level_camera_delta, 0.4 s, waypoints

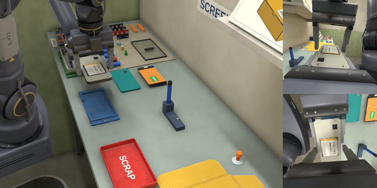R -132 468 798, 1 100 1, 93 -1 37, 85. L -142 490 822, 37 0 -93, -93 0 -37, 74. Base. Camera 640, 1 58 82, 100 -1 0

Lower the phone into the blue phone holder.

R500500499500500500486 L500500500500500500490 B500500500
